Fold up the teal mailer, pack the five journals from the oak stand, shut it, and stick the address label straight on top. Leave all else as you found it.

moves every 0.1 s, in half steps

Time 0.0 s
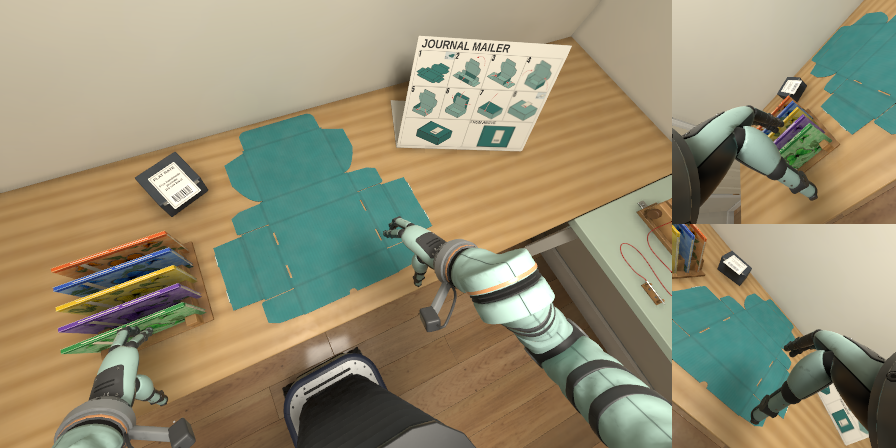C568 R540622284500600500457500590081t513490603i518589604m503590605e604627248 L443624243500600500543500410080t513510603i518411604m503410605e465636176

R500496497 L500498497
B500496500
B499486499
B498472497
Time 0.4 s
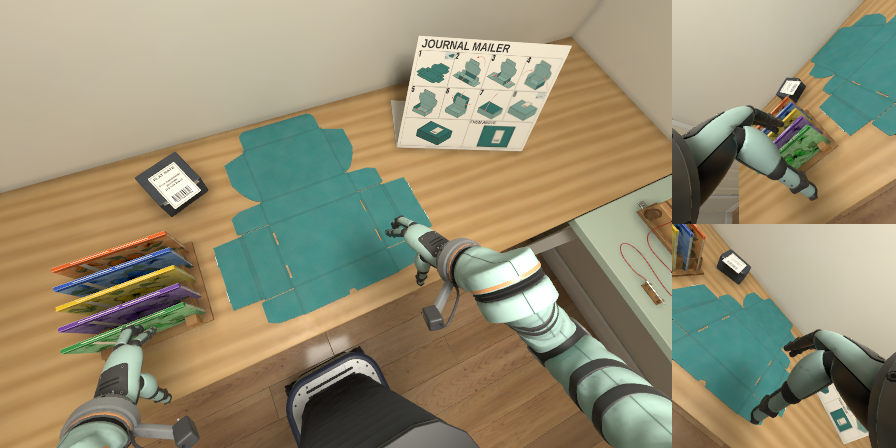C568 R542622285501600500457500590081t513490603i518589604m503590605e606627249 L446625244501600500543500410080t513510603i518411604m503410605e468636177

B498459496
B497450495
B496444495
B496441495
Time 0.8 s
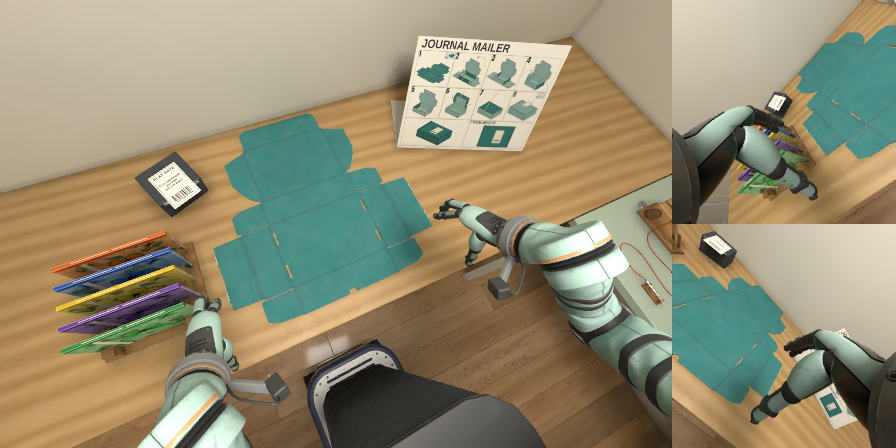C568 R568622295500600500458500591081t513490603i518589604m503590605e628627256 L471624255500600500542500409080t513510603i518411604m503410605e488636186

B497443495
B497448495
R492496496 B497456496
B498468497
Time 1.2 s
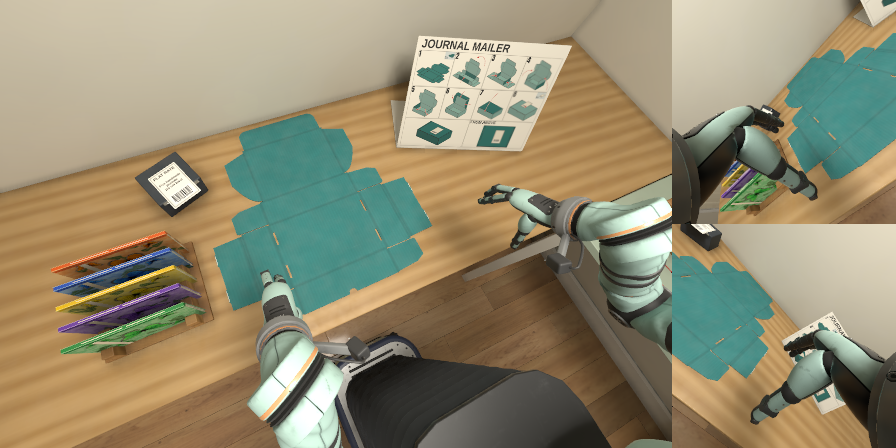C568 R590622302500600500460500591081t513490603i518589604m503590605e649627263 L492624264500600500540500409080t513510603i518411604m503410605e509636195

L494498495 B499481498
hold
hold
hold
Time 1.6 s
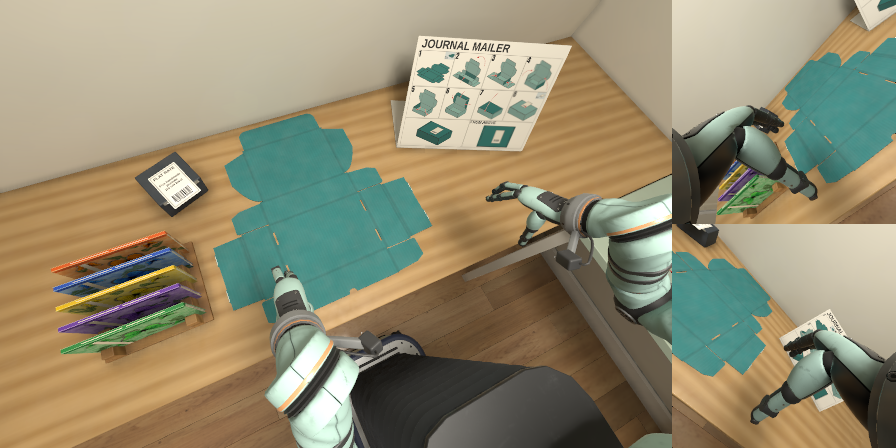C568 R591622303500600500460500592081t513490603i518589604m503590605e654627265 L493625265500600500540500408080t513510603i518411604m503410605e513636197

hold
hold
hold
hold
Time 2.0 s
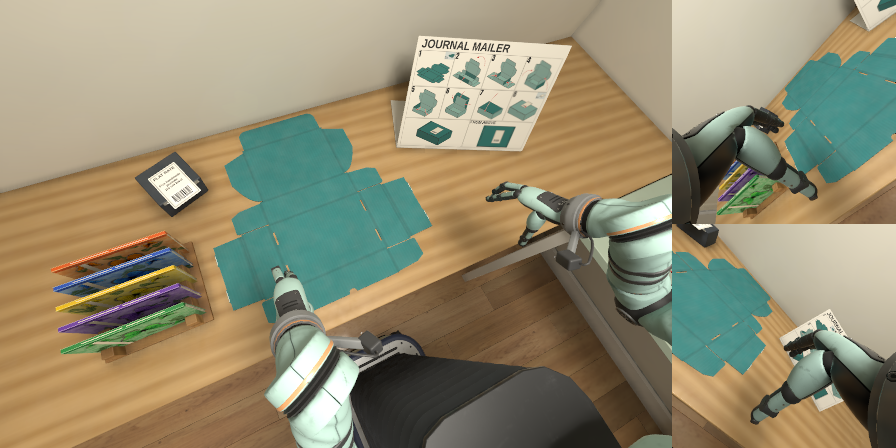C568 R592622303500600500460500592081t513490603i518589604m503590605e654627265 L494624265500600500540500408080t513510603i518411604m503410605e513636197

hold
hold
hold
R500502497e506500505 L500504497e484504494
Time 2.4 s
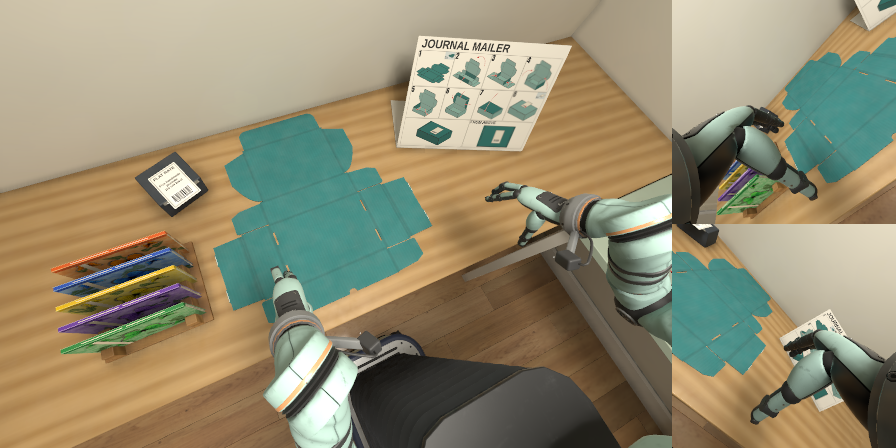C568 R592622303500600500460500592081t513490603i518589604m503590605e654627265 L494625265500600500540500408080t513510603i518411604m503410605e513636197

R502514499e518504514 L502514499e461512486
R502528499e522512521 L502528499e452524485
R502540499e525520521 L502540499e469536490
R500550500e528524519 L499550498e487544492
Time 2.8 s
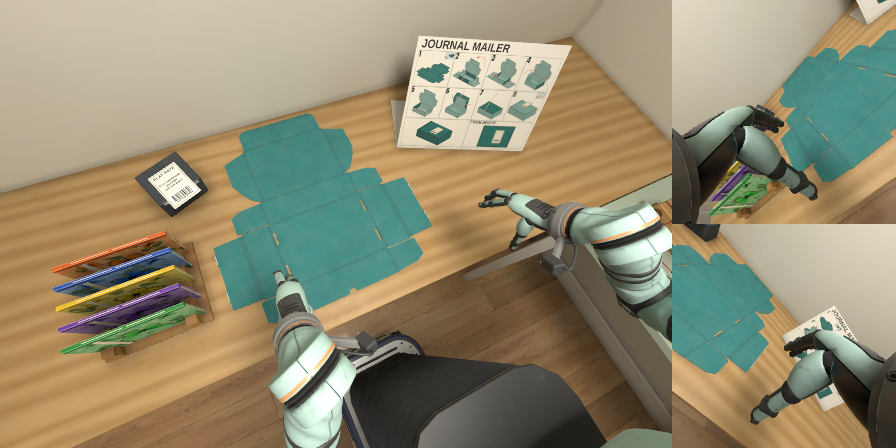C568 R592630303500600500460500592081t513490603i518589604m503590605e659629268 L494633265500600500540500408080t513510603i518411604m503410605e505641194

R499548498e524522520 L499546498e496546498
R500542497e519522521 L500542497e490542500
R502538499e516522523 L502538499500500500500e480540499
R502536499e515520524 L500536497e480538502
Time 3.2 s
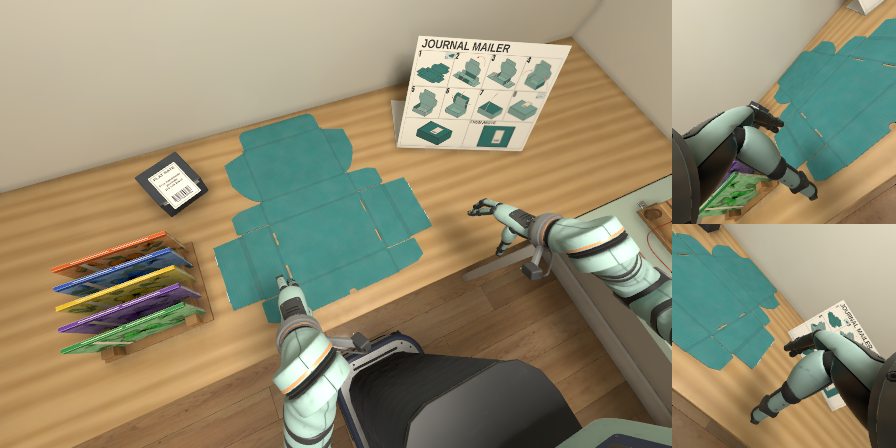C568 R592641303500600500460500592081t513490603i518589604m503590605e664634272 L494643265500600499540500408080t513510603i518411604m503410605e503651193

R500538497e516518523 L499538498e487540502
R500536497e515516524 L499538498e493542505
R500536497e514516527 L500536497e497544507
R500536497498500501500e515512528 L500538497e500546507
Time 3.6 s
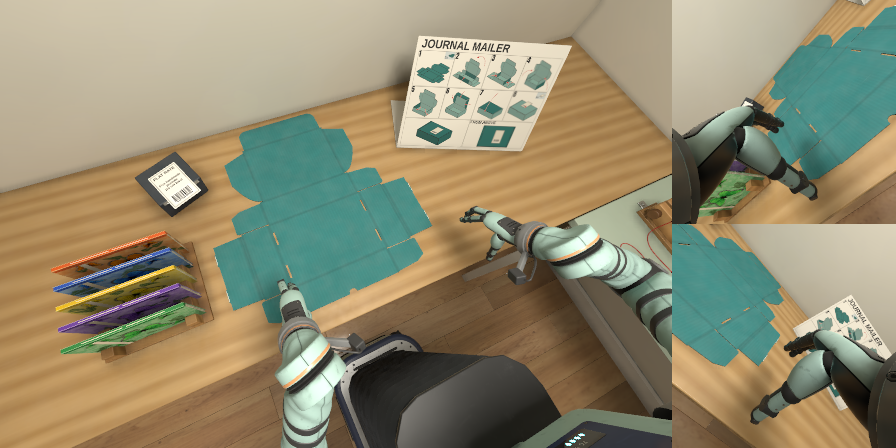C568 R592650303500600500460500592081t513490603i518589604m503590605e668639278 L494653265500600499540499408080t513510603i518411604m503410605e501660193

R502538499e516508530 L502538499e501546509
R502534499500500500500e516500533 L502532499e502546513
R500524497e513492540 L500524497e503544522
R500510497e513478535 L500512497e503530518
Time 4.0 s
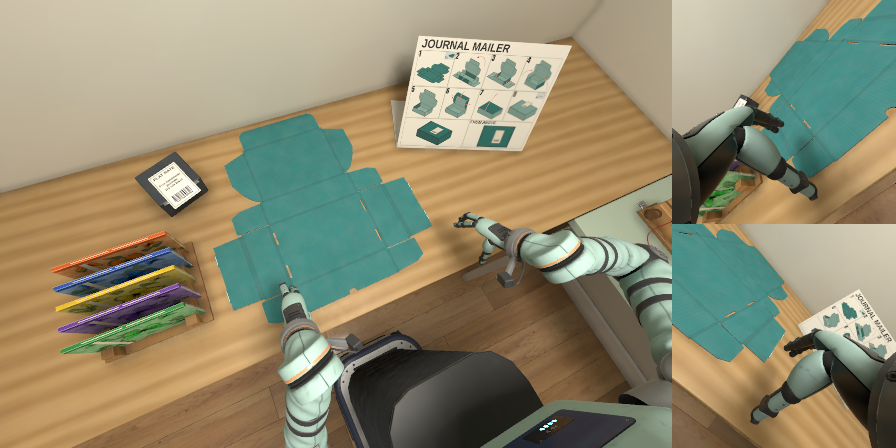C568 R592657303500600500460500592081t513490603i518589604m503590605e671639285 L494660265500600500540500408080t513510603i518411604m503410605e501671196

R500498497e509474520 L500500497
Re503486505
hold
hold
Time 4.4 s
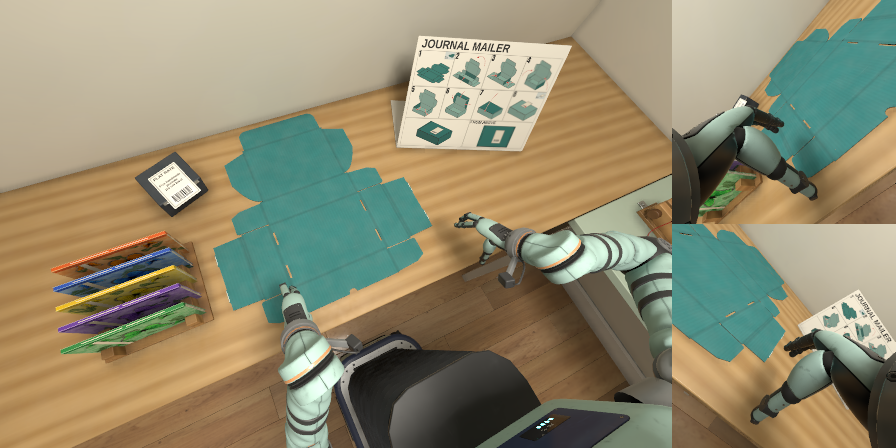C568 R592657303500600500460500592081t513490603i518589604m503590605e673635288 L494659265500600500540500408080t513510603i518411604m503410605e502672197

hold
R493508510505506504500 L485506503506494501500
R485514520512512506500 L469512508512488504500
R480520527516516508500 L453516509518484504500
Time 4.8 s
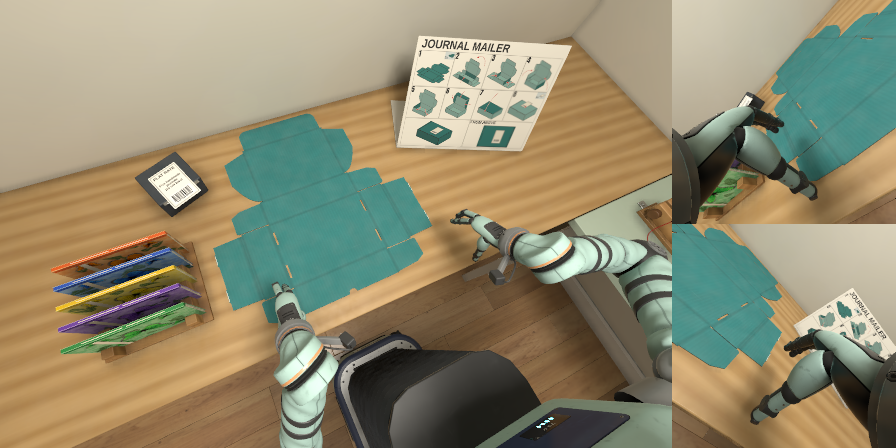C568 R590659307497600505466494594081t513490603i518589604m503590605e671638287 L489661266498600505546505411080t513510603i518411604m503410605e499672193

R477524533519520509500 L444518511521480505500
R477526536520522511500 L440520513522478507500
R475528537521522512500 L442522515523478508500
R475528537521520512500 L442524515523478508500
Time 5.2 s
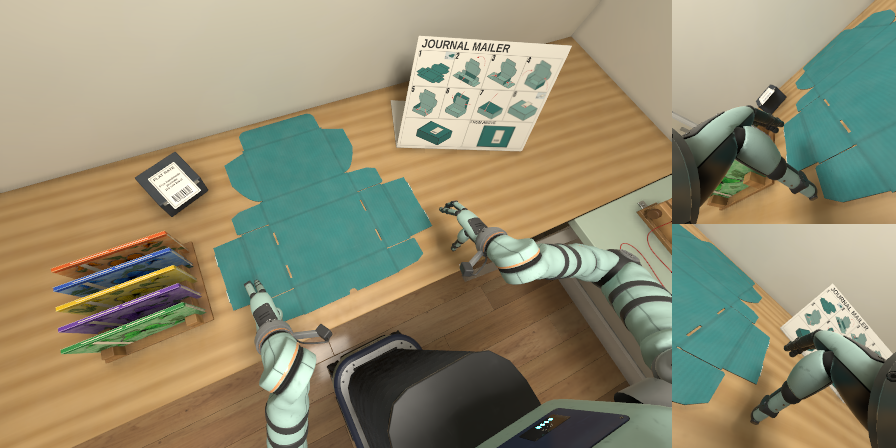C568 R584665316491598520483479596081t513490603i518589604m503590605e665646284 L476666270491598520559521422080t513510603i518411604m503410605e495671183

R475528537521520512500 L442524515525478507500
R475534537521522512500e471522494 L443530513523478505500
R476542535520520511500e470520496 L448540513522480507500
R485548523515514507500e481516494 L464546508516486506500
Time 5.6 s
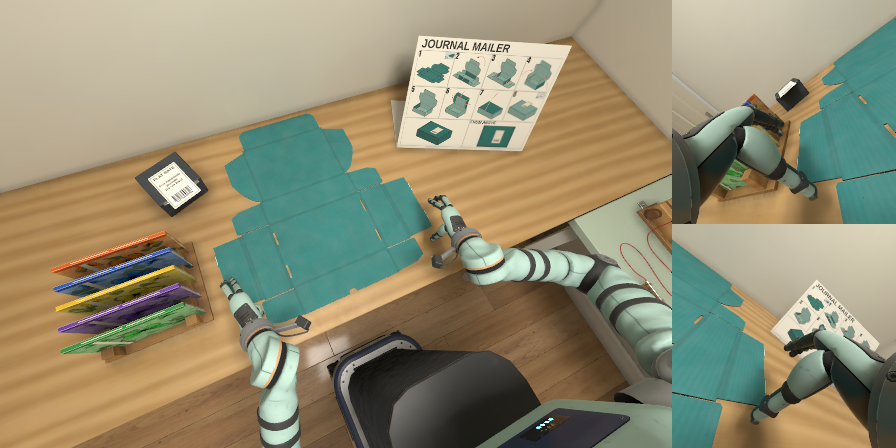C568 R578674324487593535499465594081t513490603i518589604m503590605e659652283 L464674274483593533568535436080t513510603i518411604m503410605e495671177

R494548512508508504500e493510493 L482546503508492504500
R500528503 L494526499
L500508497
L502500499502500499500
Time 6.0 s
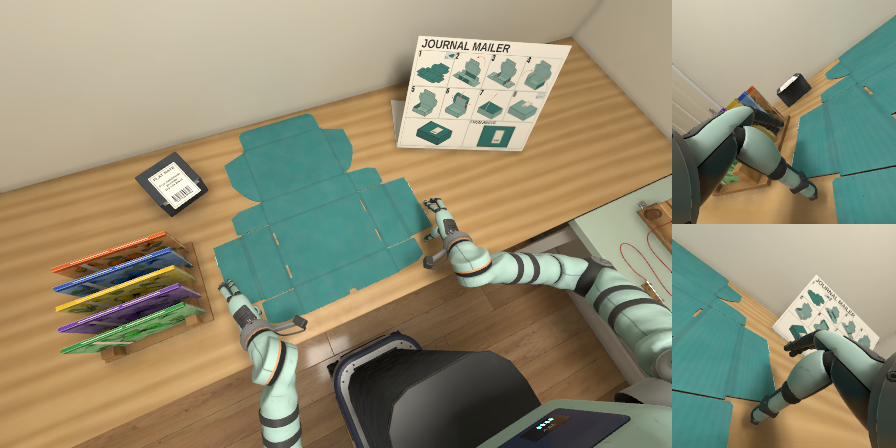C568 R578680325487592537502463593081t513490603i518589604m503590605e658653282 L462679274481592535569538439080t513510603i518411604m503410605e497671174

hold
hold
hold
L502494499
R500494497
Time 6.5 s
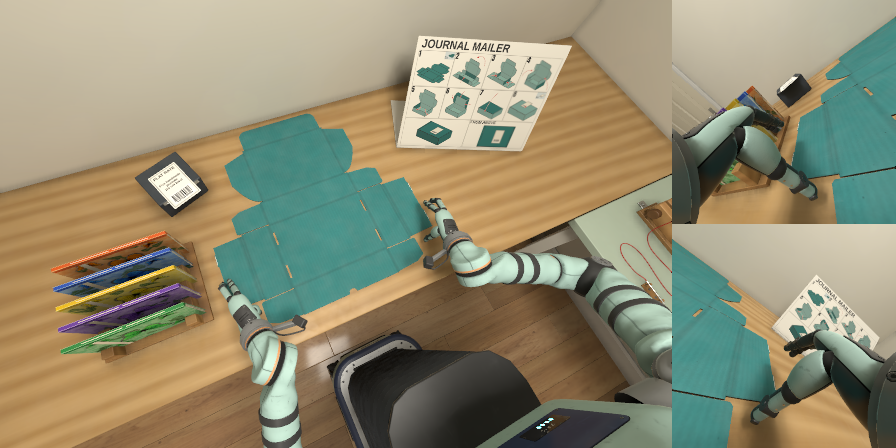C568 R578679325487592537502463593081t513490603i518589604m503590605e658653282 L462679274481592535570538439080t513510603i518411604m503410605e497671174

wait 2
R502498499
hold
Re497516485
Re489546454
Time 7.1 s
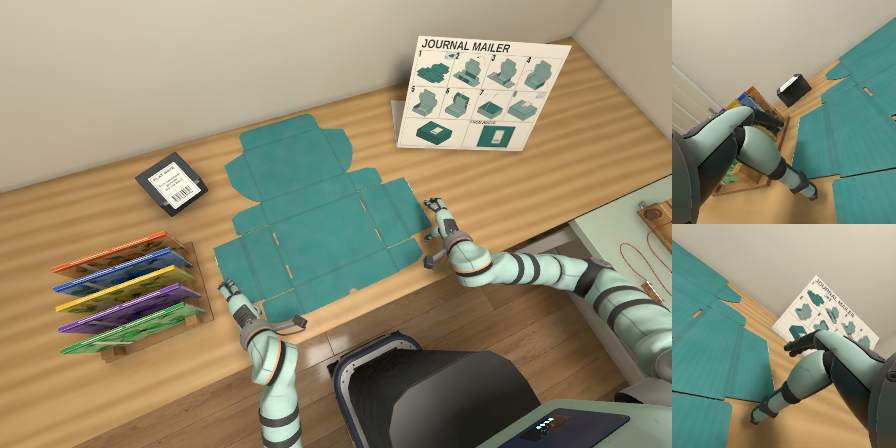C568 R578679325487592537502463593081t513490603i518589604m503590605e658655280 L462679274481592535570537439080t513510603i518411604m503410605e497671174

R500498497e479564429 L500496497
Re469564422
Re461558417
R500498500503500500500e453552416
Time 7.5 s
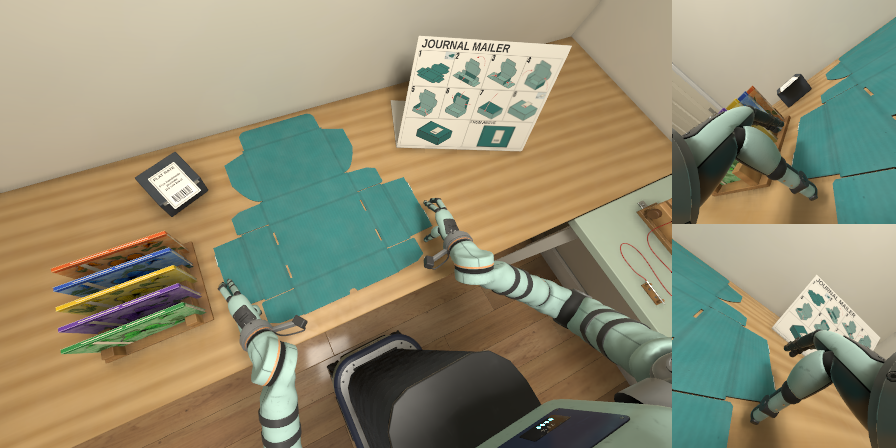C568 R578679325487592537502463593081t513490603i518589604m503590605e651668263 L462679274481592535570537439080t513510603i518411604m503410605e497671174

R502498499e459536436
Re481516470
hold
hold
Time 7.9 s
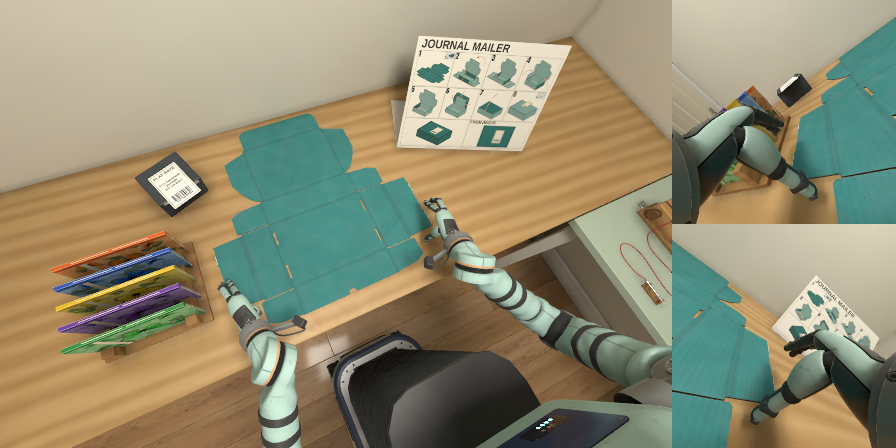C568 R578679325487592537502462593081t513490603i518589604m503590605e646673255 L462679274481592535570537439080t513510603i518411604m503410605e497671174

R501498494 L503498493
R500500490 L502500489
R500510490 L500510493
R501520494 L499520496
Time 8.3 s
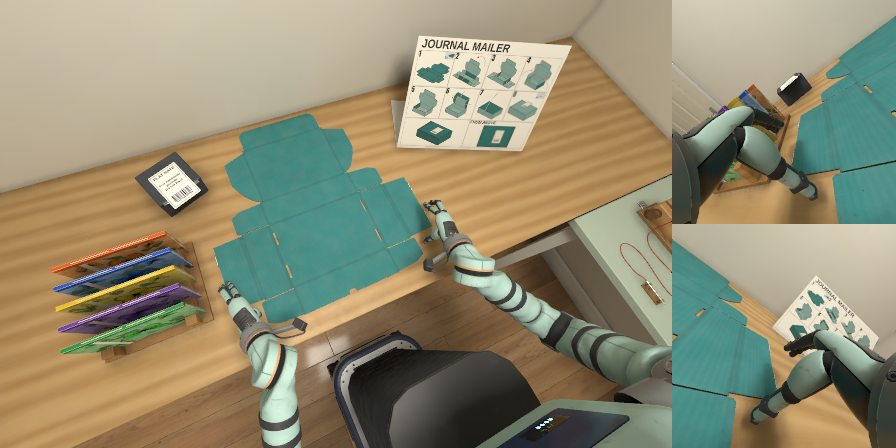C568 R578680324487592538502462593081t513490603i518589604m503590605e647673254 L462680273481592535570537439080t513510603i518411604m503410605e497671173

R502524499 L502524499
R500524500 L502524499
R502514499 L502514499
hold
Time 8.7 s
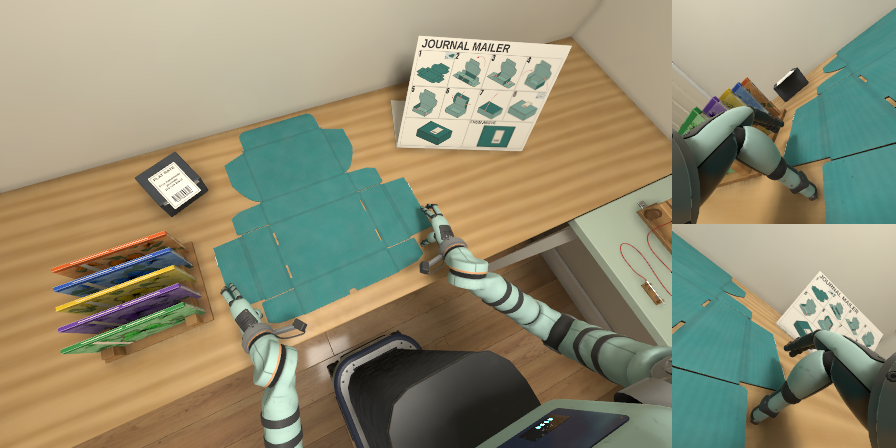C568 R578685324487592538502462593081t513490603i518589604m503590605e648673253 L462686273481592535570538439080t513510603i518411604m503410605e498672172

R502498499
hold
hold
L502500499
hold
L502500499
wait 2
R502500499
R502502499
hold
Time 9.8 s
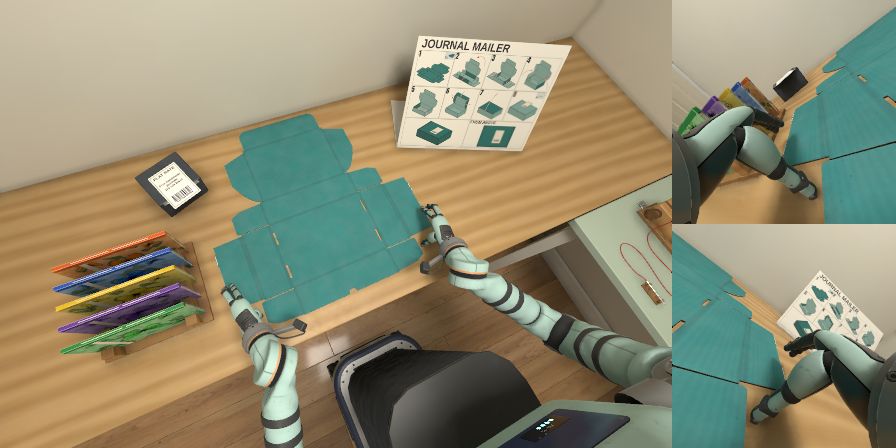C568 R578686324487592537502463593081t513490603i518589604m503590605e648673253 L462686273482592535570537439080t513510603i518411604m503410605e498672172

Lt500501500
R500502500
hold
Lt500502500
R495502496t500499500 L507500503
R488502494 L512500504
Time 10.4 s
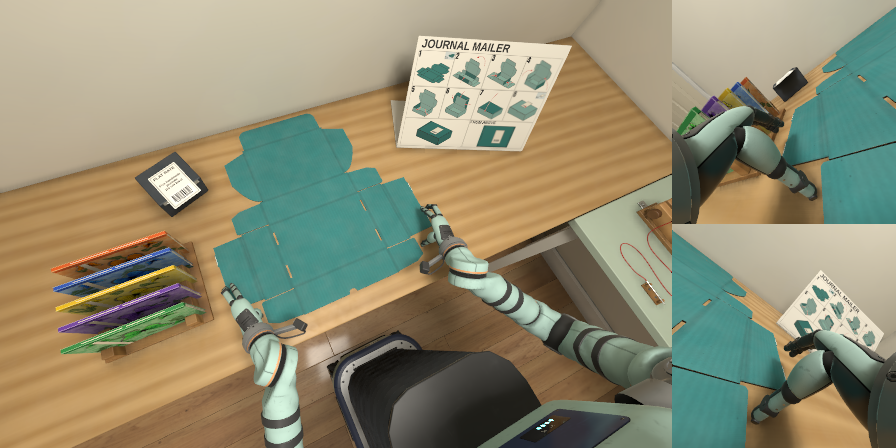C568 R577686323487592537502463593081t511490603i518589604m503590605e647673253 L462686273482592535570537439080t512511603i518411604m503410605e498672172

R485500493 L515500504t501501500
R487500492 L515498504
R491500494t505497500 L510498503t503501500
R498500497 L507500503t506502500
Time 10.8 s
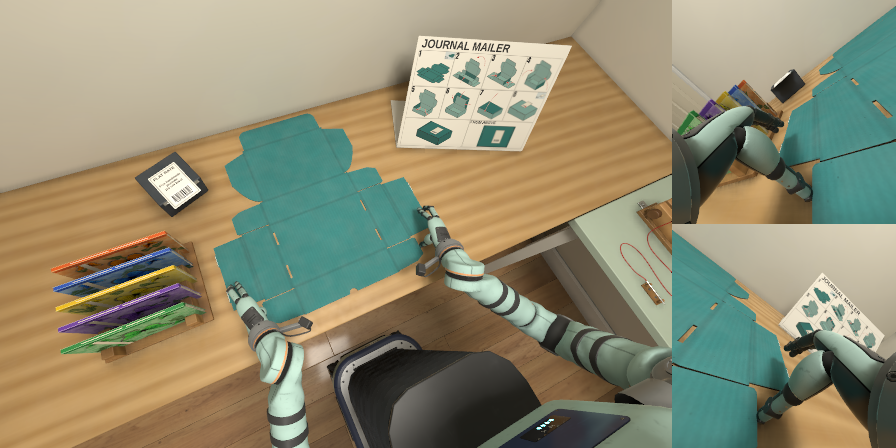C568 R575685322487592537501463593081t507493604i518589604m503590605e645674252 L465686274482592535569537438080t508509603i518411604m503410605e500673173

R507500495t509495499 L513500498t508503500
R519500492t510494499e521498495 L524500495t509503500e513502494
R534500488t510493498e533496491 L539500492t511505499
R544500486t510493498e540496484 L551500488t512507499
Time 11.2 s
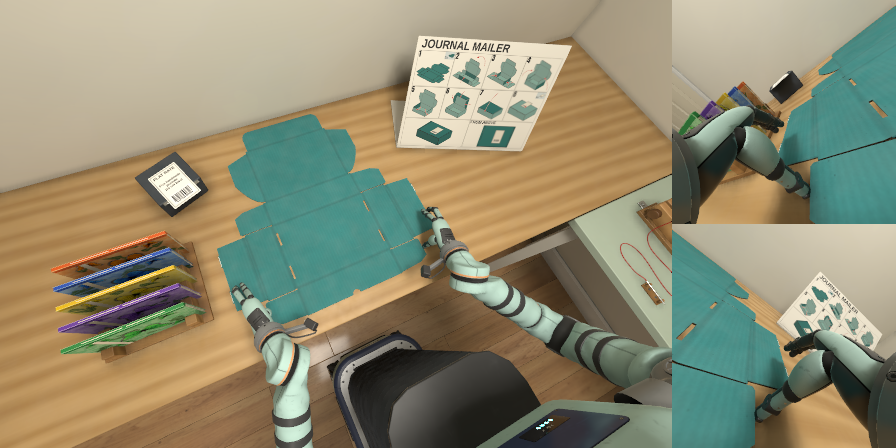C568 R579686321487592538501462593081t510493604i518589604m503590605e650673251 L469686273481592534569537438080t506506604i518411604m503410605e502673172

R548500485t510492498e544496479 L554498486t514508498
R548500485e544494479 L555498488t515509498
R547500484t510492497e544492479 L553500489t516510497
R544500483t511492497e541490478 L553500489t517510497
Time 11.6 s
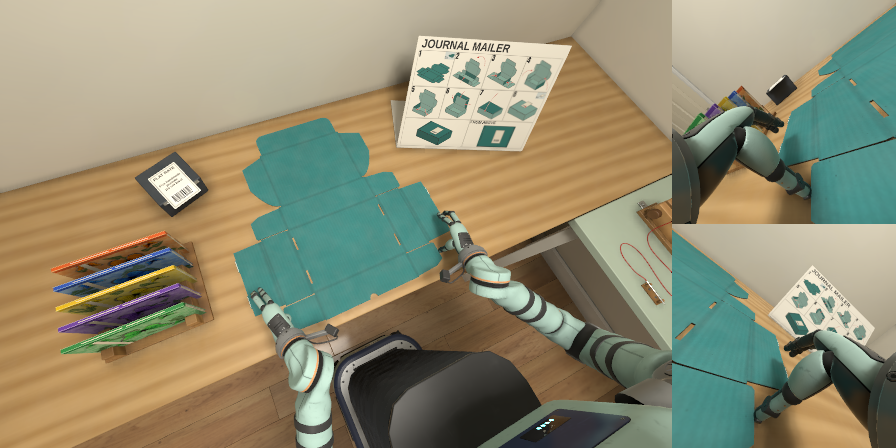C568 R590685319487592538501462593081t510491604i518589604m503590605e661672247 L480686270481592535569538438080t507508604i518411604m503410605e510675169

R535500487t512492497e532492482 L545500490t518509497
R524500488t513492497e520494486 L533498494t518509497
R510500493 L520500498t519509497
Rt513492497 Lt520509497
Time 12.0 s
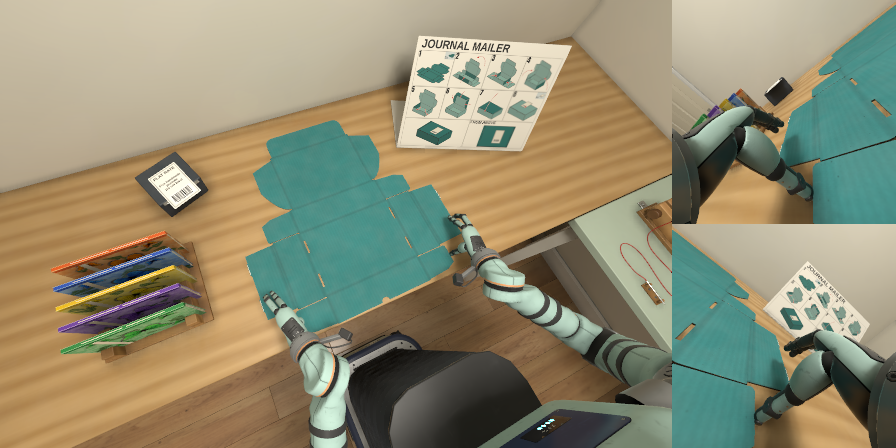C568 R596685317487592538500462593081t509490603i518589604m503590605e667670245 L486686268481592535568538438080t509509603i518411604m503410605e514675167

R498500497t514492497
Lt519510496
R497494495 L507494503t519510496
R495486496t513492497 L507486503t521510496
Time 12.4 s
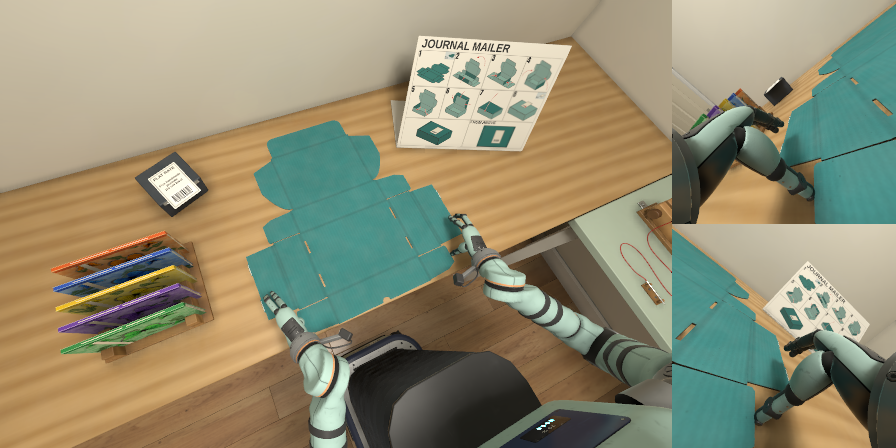C568 R597685317488592538500462593081t508490603i518589604m503590605e667670245 L486685268481592534568537437080t510511603i518411604m503410605e514676167

R495482496t513492497 L508480501
R495478496t513492498 L508476501t521508496
R491468494t513492498 L510466503t520507496
R486460490t512493498 L513460505e500504524
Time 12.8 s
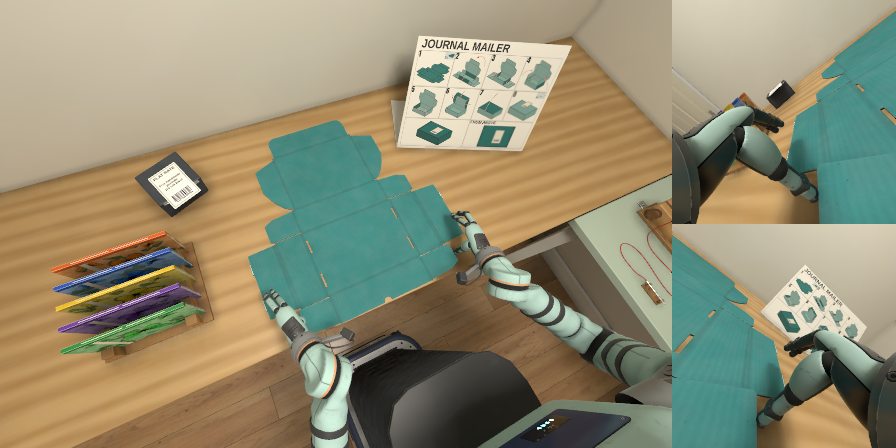C568 R597680317488592538500462592081t505490602i518589604m503590605e666670245 L486680268481592535568538437080t514513603i518411604m503410605e515676169

R480458489t516493498 L520458508t518505496e493502527
R483460493t509497499 L516460506t503500500e500502527
R503472500500500503500t498504502 L496472498500502497500t489495503
R524490510496494505500 L477488489501508494500t486494503
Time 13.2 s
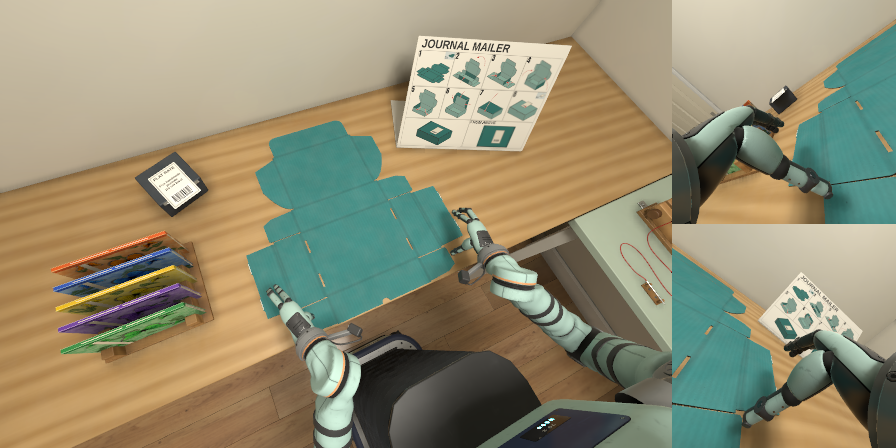C568 R594673316486592537501463593081t518484601i518589604m503590605e661672246 L488673270483592535569537438080t525516601i518411604m503410605e513676173

R528508512494484509500t495505502 L472508488505514489500t488495502
R520524511493478515500t497503501e580460512 L477524492507522485500
R513536508493476517500 L485536496506524484500
R506540505492476516500 L492542499504524482500
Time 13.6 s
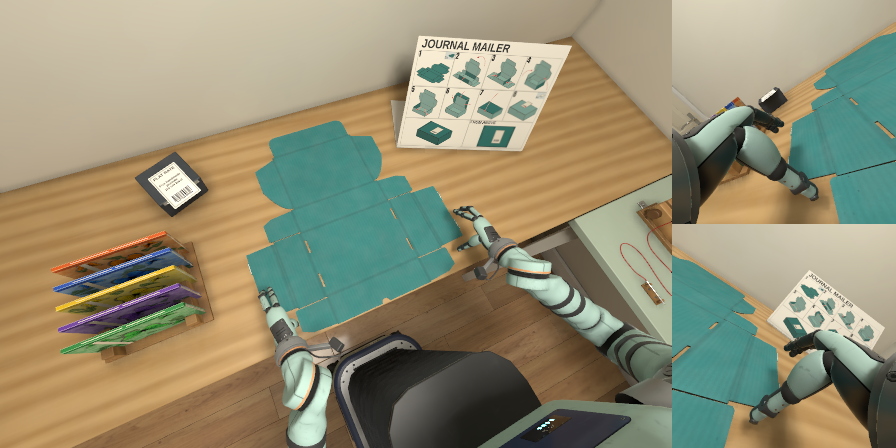C568 R598678319472592529490467594081t513489603i518589604m503590605e676664248 L484678268497592540563533429080t513511603i518411604m503410605e502672165

R502540503492478516500 L496540501506522484500
R500536500493482515500 L498534501505518487500
R500520500496488508500 L502520499504510492500
R502504499
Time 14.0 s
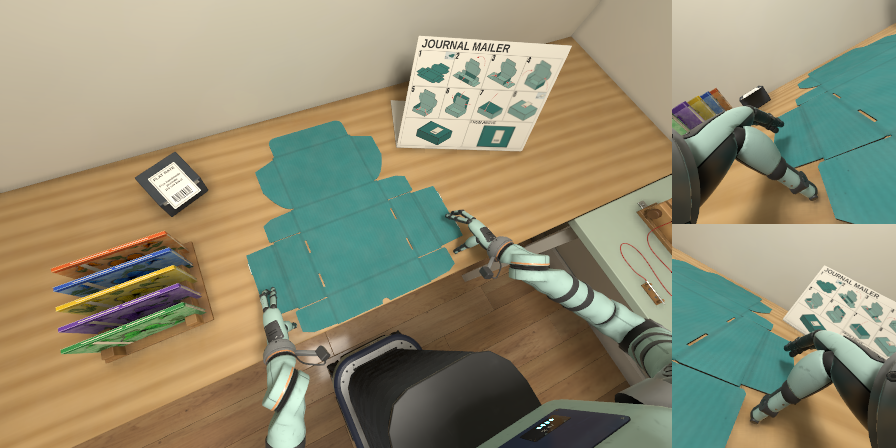C568 R598686319461590520481471594081t513490603i518589604m503590605e683659249 L484686269511590542556529423080t513511603i518411604m503410605e496668159

hold
hold
R502492496505512494500 L498492497497490507500
R504488492510524486500 L497488495496480515500
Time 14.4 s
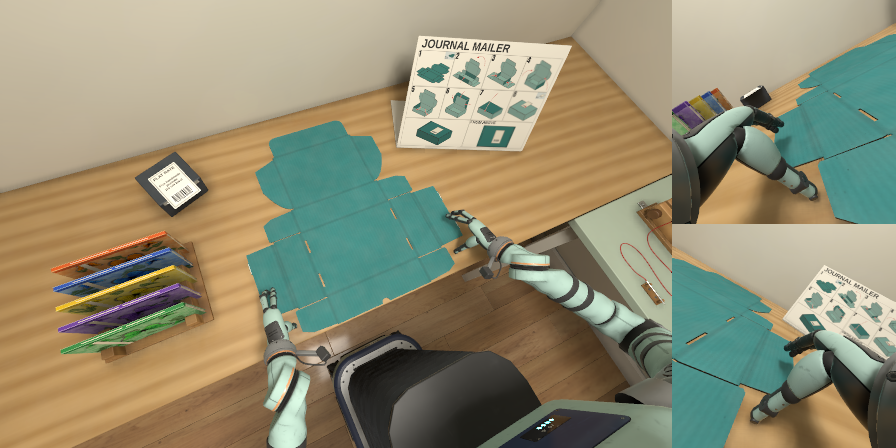C568 R598686319463590522483470594081t513490603i518589604m503590605e681660248 L484685269508590542558530424080t513511603i518411604m503410605e498669160

R506486491510526483500 L497486495496476518500
R505484494507526483500 L497486495494476519500
R505484494507528483500 L497486495493476517500e544520528
R503490493508526484500 L497488495494476516500e540516525
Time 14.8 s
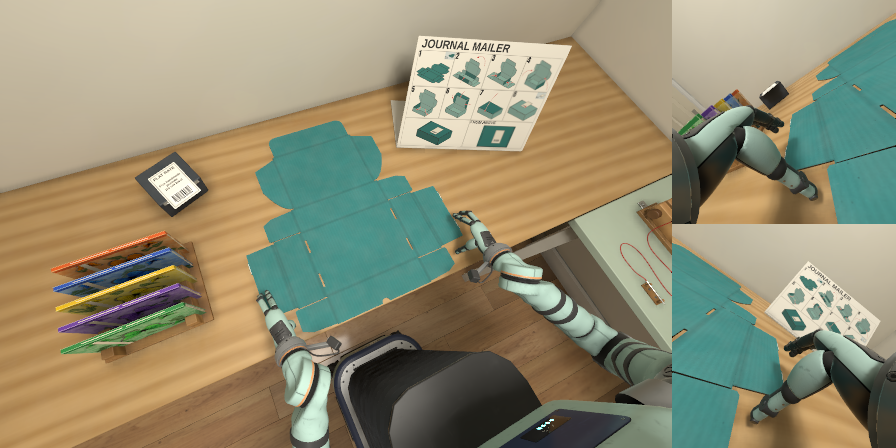C568 R600683318481592534498465594081t513490603i518589604m503590605e670669242 L482683268489592538566535434080t513511603i518411604m503410605e508674165

R497506492507516490500 L502504499498486511500
R493520493e491504494 L508520501
R495516493 L507516500498498501500
hold
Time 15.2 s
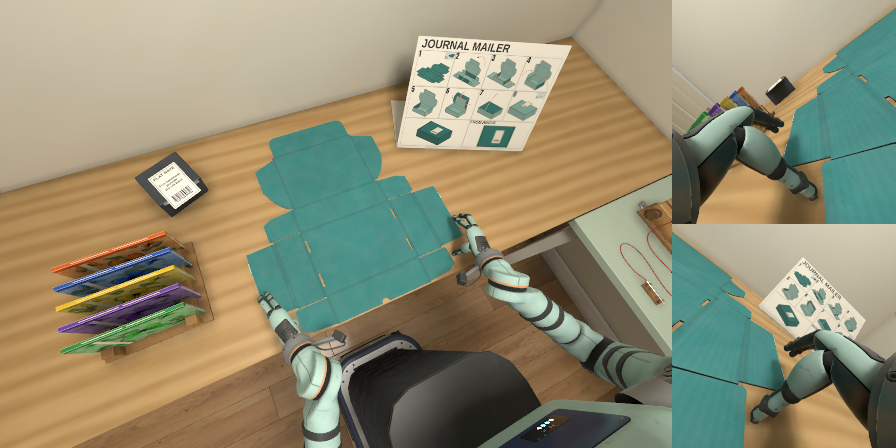C568 R599685317487592538503462592081t513490604i518589604m503590605e666671240 L483686268482592535569537438080t513511603i518411604m503410605e513675166

L502498499500500500500
Rt500498499
R500500500500500500500
R493500497 L507498503
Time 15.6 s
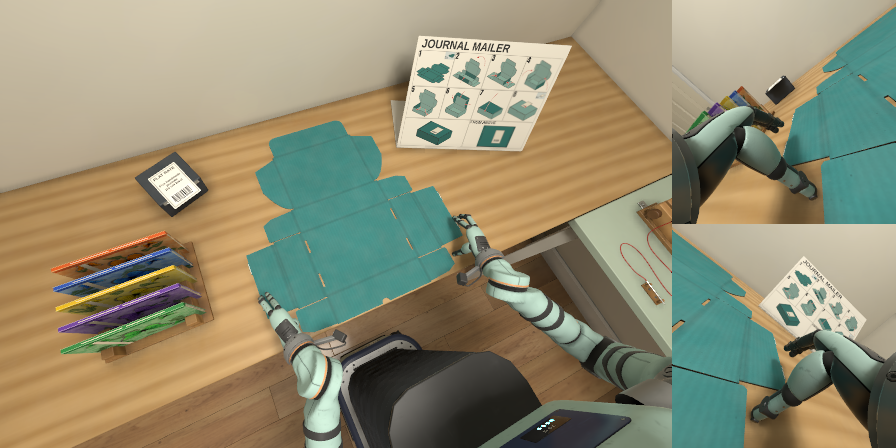C568 R599685317488592537503463593081t512490603i518589604m503590605e666671240 L483686268482592535569537438080t512510603i518411604m503410605e513675167

R487500495t500498499 L512500504
R485500493t501497499 L513500505
R485498493 L513500505t502501500
Rt503497499 L510500503t503502500
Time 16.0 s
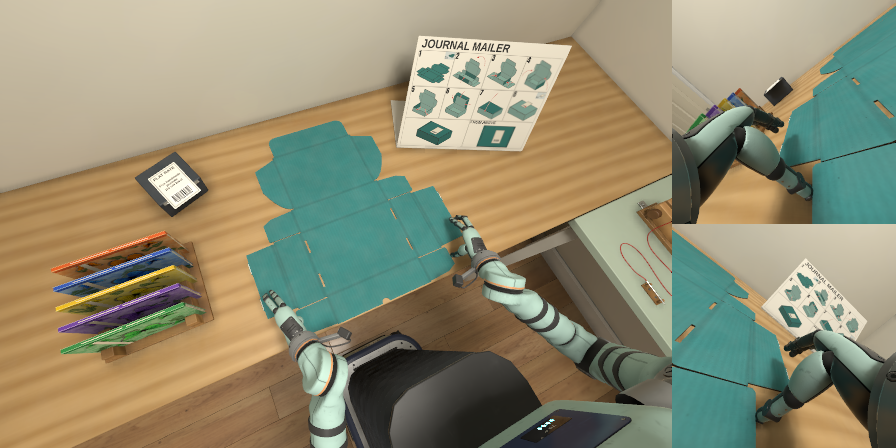C568 R597685316488592537503463593081t507492603i518589604m503590605e664672240 L486686269482592535569537437080t508508603i518411604m503410605e515676168

Rt506496499 L506498501t506503500
R498492497t508495499 L503492500t508504499
R498486497 L503486500t509504499
R499482498t508496500 L502480499t510504499
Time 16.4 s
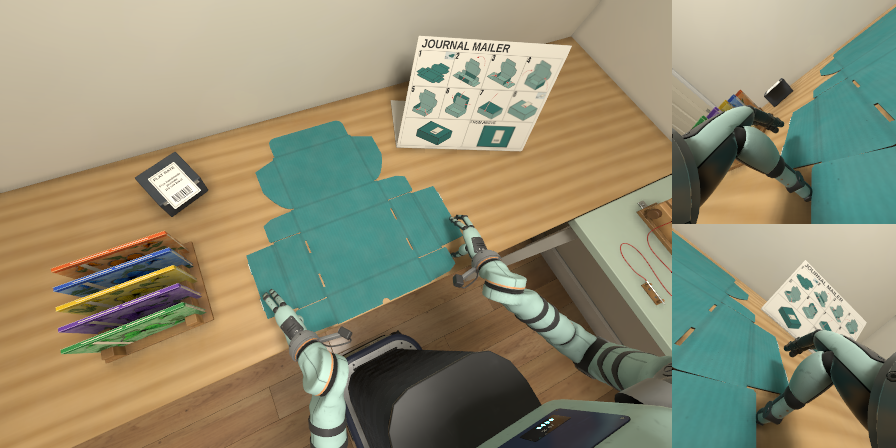C568 R597684316488592538502462593081t507491603i518589604m503590605e663672240 L485684269482592535568537437080t508509603i518411604m503410605e515676168

R498478497t510497500 L504478499t511504499
R494470495t511498500 L508468501t511504499e502502513
R488460494t512498499 L512458504t511505499e492502520
R483456493t513497499 L519458506e489502525
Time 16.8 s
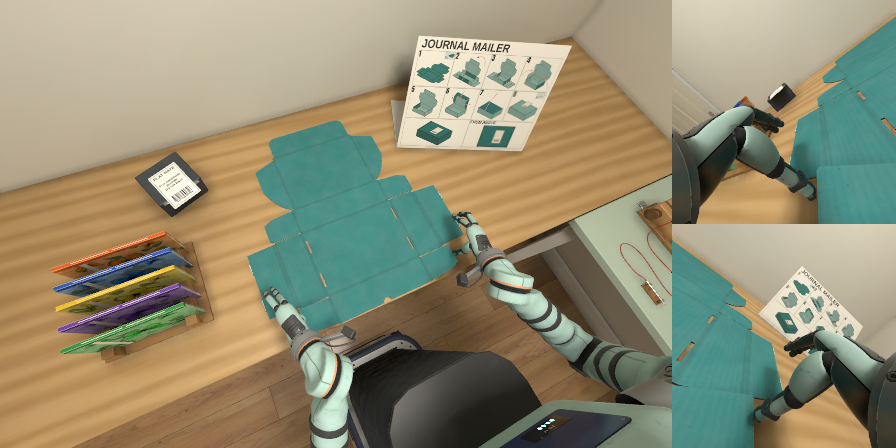C568 R595677315487592538502462593081t515490603i518589604m503590605e661673241 L487677270482592535568537437080t516511603i518411604m503410605e514676171

R483460493t509497499 L517462507t508504499e497502524
R503472500500498503500t497499501 L496472498500502497500t496499500e490498510
R524488510497492507500t494501501 L477488489503508493500t494497501e472494485
R528508512495484511500t494501501 L473508490505516489500t494497501
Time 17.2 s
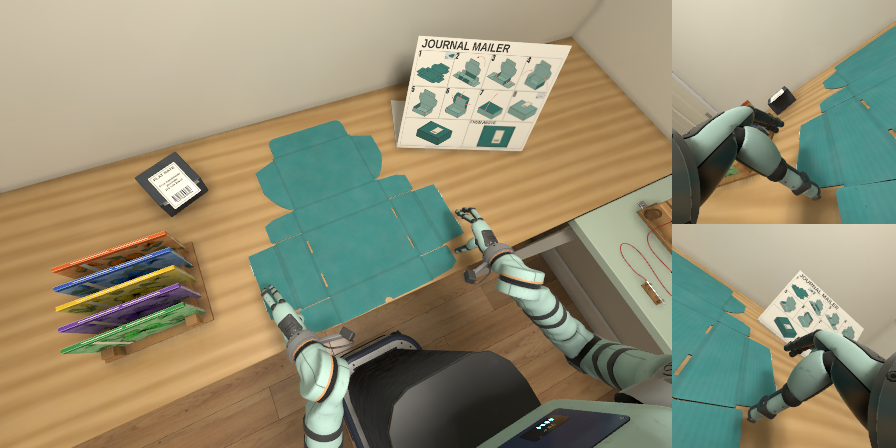C568 R596674316483592535500464593081t515489603i518589604m503590605e660673242 L486673269487592537567536435080t515512603i518411604m503410605e510676172

R520524511492478513500 L478524493504522485500
R512536506492476516500e577460512 L485534496506526484500
R506542505493476517500e570458509 L490542500507524483500
R502542503492478516500 L496542501506522484500
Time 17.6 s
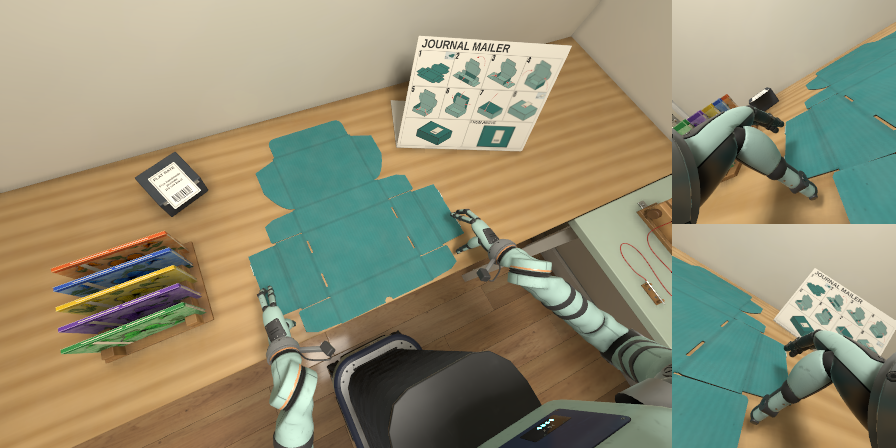C568 R598682318467591525487469594081t513490603i518589604m503590605e676665244 L483682269505591541558531425080t513510603i518411604m503410605e499670163

R501534502494482512500 L499534498505518487500
R502520499497490507500 L499520498501510492500
R500506497500496503500
R500498497
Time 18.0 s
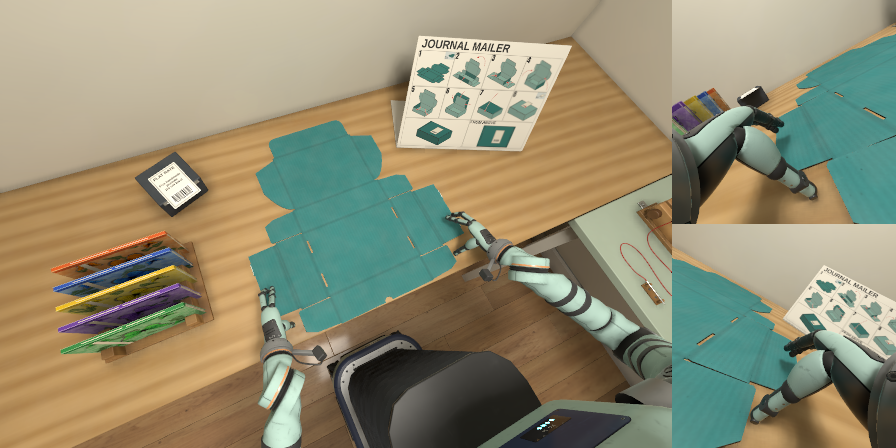C568 R598686318461590521482470594081t513490603i518589604m503590605e680662245 L483686269512590542555529421080t513510603i518411604m503410605e494667160

hold
hold
hold
R504492499503510493500 L504492495499488508500
R508488501508520487500 L504488492496478515500
